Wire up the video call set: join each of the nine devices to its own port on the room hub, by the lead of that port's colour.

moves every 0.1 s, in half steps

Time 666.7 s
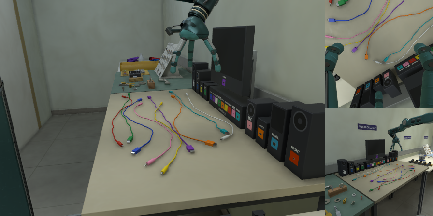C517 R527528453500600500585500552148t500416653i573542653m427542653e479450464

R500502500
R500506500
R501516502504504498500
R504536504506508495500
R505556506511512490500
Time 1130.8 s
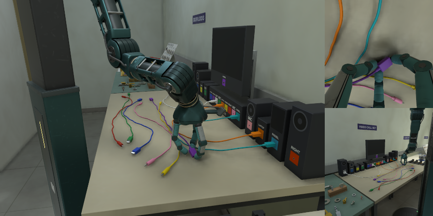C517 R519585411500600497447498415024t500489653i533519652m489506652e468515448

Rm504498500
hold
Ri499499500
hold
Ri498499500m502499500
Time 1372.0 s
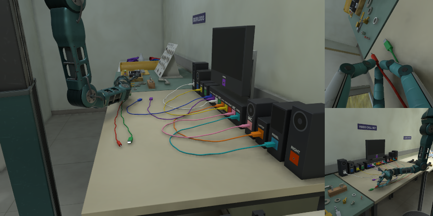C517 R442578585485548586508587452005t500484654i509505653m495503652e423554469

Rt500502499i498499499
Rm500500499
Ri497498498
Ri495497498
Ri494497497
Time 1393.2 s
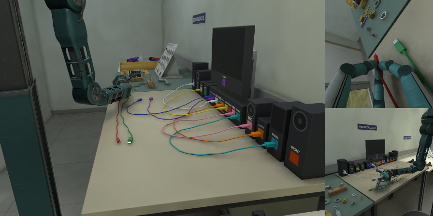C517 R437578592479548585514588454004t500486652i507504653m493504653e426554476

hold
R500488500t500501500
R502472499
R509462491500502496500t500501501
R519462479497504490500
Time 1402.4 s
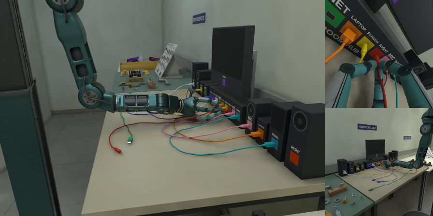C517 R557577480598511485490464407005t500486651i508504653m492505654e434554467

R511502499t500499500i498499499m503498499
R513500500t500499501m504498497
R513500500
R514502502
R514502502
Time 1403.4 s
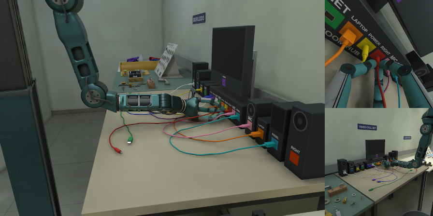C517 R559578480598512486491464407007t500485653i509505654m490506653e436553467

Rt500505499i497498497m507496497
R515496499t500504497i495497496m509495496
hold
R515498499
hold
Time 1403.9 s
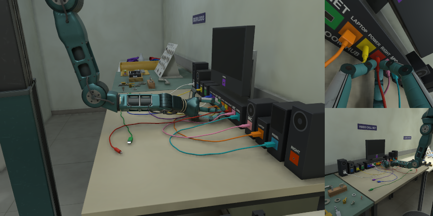C517 R559578481598512486491464407007t500486653i508505652m490506653e437553467

hold
R513500498t500500499i498499500m504498498
Ri497498500m506497497
R513502500t500501500i496498500m508495497
Ri494497499m510494496
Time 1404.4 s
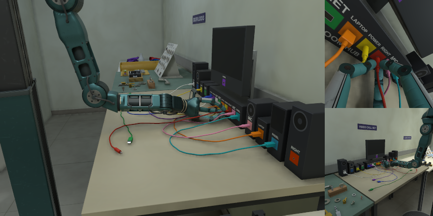C517 R560578481598511486491464407007t500485652i509505654m491505654e437553467

R511502499t500503501i493496497m512493494
Ri492495495m513493493
hold
hold
R508500503t500502498i505503498m494504499
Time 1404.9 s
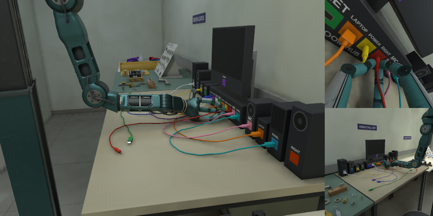C517 R560578480598511486491464407006t500484654i508505654m493504653e437553467

R507500505t500500498i508505498m490506499
R506500504t500500497i508505498m489506499
Rt500497498m492505499
R503500501t500496500i501501501m498501500
R500502500t500496501i499499501m502499501
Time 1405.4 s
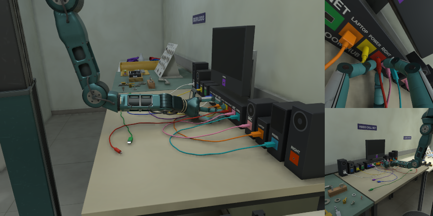C517 R560578481598511486491464407020t500485650i517510652m482510652e437553467

R493502499t500496502
R488502499
R484502499t500497502
R484502499
R488502499
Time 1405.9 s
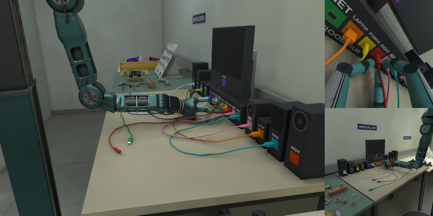C517 R556578481598511485490464407019t500481653i515509652m485509653e434554467

Rt500501500
Rt500502500
hold
Rt500503500i498499500m503498500
Rt500505500i496498500m505497500
Rt500505500i496498500
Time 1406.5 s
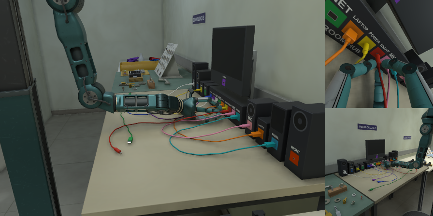C517 R556578480598511485490464407012t500486653i513507652m488507653e433554467

Rt500505500i496498500m505497500
Rt500505500i496498500m505497500
Rt500505500i496498500m505497500
Rt500501500i496497500m506497499
Rt500500499i497499500m502499499
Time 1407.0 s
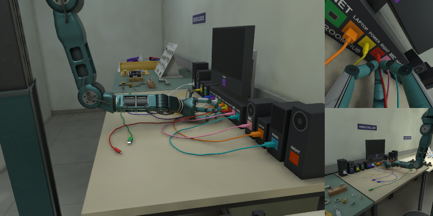C517 R556578480598511485490464407003t500490653i509505653m492505654e433554467

Rt500514493i485491490m517490489
Rt500525485i472484477m530483475
Rt500526483i470483474m532482472
Rt500524485i471483476m531482474
Rt500523486i473484478m529483476
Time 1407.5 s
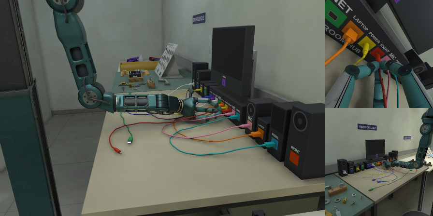C517 R556578481598511485490464407000t500493652i508505653m492504653e433554467

hold
hold
hold
R504502500
R507502501
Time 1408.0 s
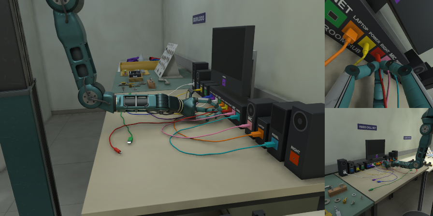C517 R556578481598511485490464407000t500493652i508505653m492504653e433554467

R507502501t500524485i471483476m531482474
R510502502t500527482i468482472m534480470
R512502501t500529479i466480467m537479465
R513500500t500530478i464479465m538478463
R513500500
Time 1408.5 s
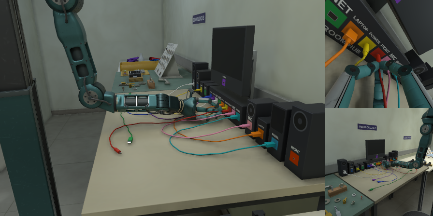C517 R557578481598511485490464407000t500493652i508504652m492504653e434554467

hold
hold
R514500502
R517500503
R520500504i465480466
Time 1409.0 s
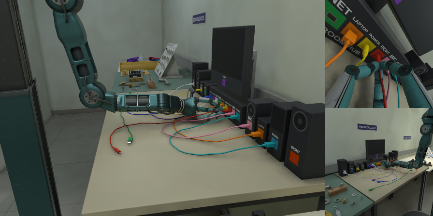C517 R558578481598511485490464407000t500493652i508504652m492504653e435553467

R517502503
R514500502
R519500502
hold
hold
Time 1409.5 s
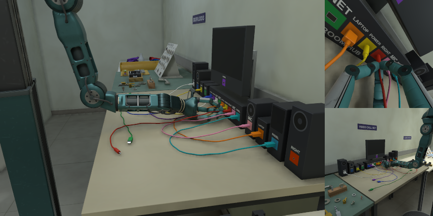C517 R558578481598511485490464407000t500493652i508504652m492504653e436553467

hold
R512500501
R504500500
R500500500
R495500498
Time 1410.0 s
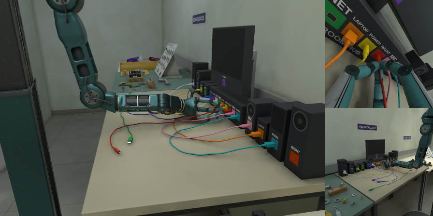C517 R557578481598511485490464407000t500493652i508504652m492504653e435553467

hold
Rt500528480i467481469m536479467
R497502499t500523485i472484477m530483475
Rt500519489i477487483m526485481
Rt500517490i479488485m523487483
Rt500510494i486492490m515491489
Rt500496498i500500497m500500496
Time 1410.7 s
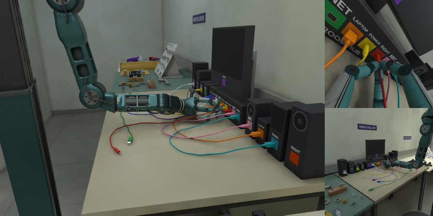C517 R557578481598511485490464407001t500492652i508505653m492505653e434554467

Rt500487500i510506500m490506499
Rt500485501i512507501m488507500
Ri511506501m489507501
Ri505503501m495503501
Ri501501500
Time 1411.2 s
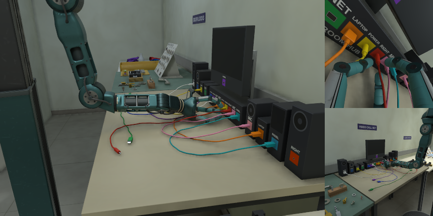C517 R557578481598511485490464407029t500478652i520511653m480511653e434554467

hold
Rm501500500
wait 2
R487500500t500494501i504502500m496502500
R475496499t500493501
R466494499502500499500t500494500
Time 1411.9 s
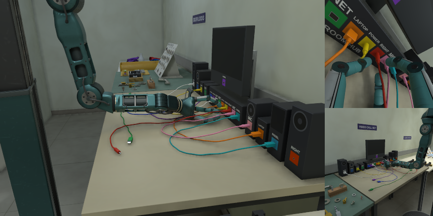C517 R554577481598511485490464407035t500473653i522513652m478513653e431554466

R464492500504500500500t500499500
R472494503513502503500t500502500
R485494505521506505500t500502500
R490492507528508506500
R488490508531508509500
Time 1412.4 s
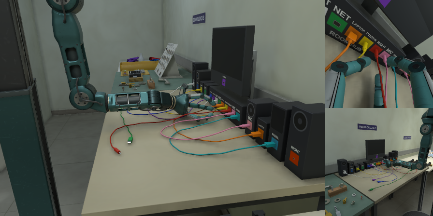C517 R548575481597515484488474404037t500473653i523513653m477513653e425554466

R487490509534508510500
R485490510536508509500
R484490508538508508500
R486488507536510509500
R487488509534512510500
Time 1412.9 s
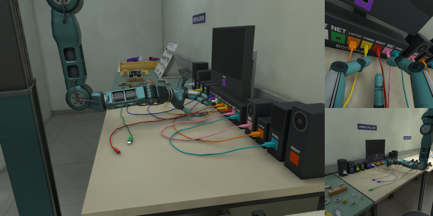C517 R544572484594530484481507402037t500473653i523513653m477514653e422555466

R488488513534514510500
R488486515532516511500
R489484514530520512500
R488484513531520513500
R489484514531520513500
